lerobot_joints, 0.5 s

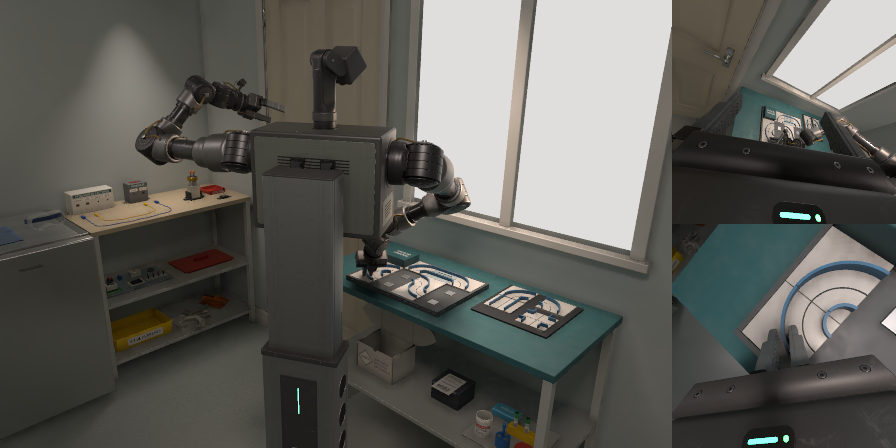R joints 65 12 -116 92 -27 -49 -56, 510 -9 859, 51 26 -82, 42 -91 -2, 15. L joints 64 75 -16 120 -64 18 -54, 499 344 1432, 64 -68 -36, -55 -73 41, 110. Torso joints 894. Base. Camera -1348 -480 1690, 90 29 -32, 31 -95 0
{"right_j1.pos": 65.3, "right_j2.pos": 11.7, "right_j3.pos": -116.0, "right_j4.pos": 91.7, "right_j5.pos": -26.8, "right_j6.pos": -49.0, "right_j7.pos": -56.3, "right_grip.pos": 13, "left_j1.pos": 63.6, "left_j2.pos": 75.0, "left_j3.pos": -16.0, "left_j4.pos": 120.0, "left_j5.pos": -64.2, "left_j6.pos": 17.7, "left_j7.pos": -53.7, "left_grip.pos": 100, "t1.pos": 893.6, "forward.pos": 0.0, "left.pos": 0.0, "turn_left.pos": 0.0}

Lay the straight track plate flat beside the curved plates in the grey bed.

{"right_j1.pos": 67.8, "right_j2.pos": 18.5, "right_j3.pos": -112.7, "right_j4.pos": 102.1, "right_j5.pos": -36.4, "right_j6.pos": -54.2, "right_j7.pos": -46.5, "right_grip.pos": 50, "left_j1.pos": 64.0, "left_j2.pos": 74.7, "left_j3.pos": -16.1, "left_j4.pos": 120.0, "left_j5.pos": -64.5, "left_j6.pos": 17.7, "left_j7.pos": -53.5, "left_grip.pos": 100, "t1.pos": 892.8, "forward.pos": 0.0, "left.pos": 0.0, "turn_left.pos": 0.0}
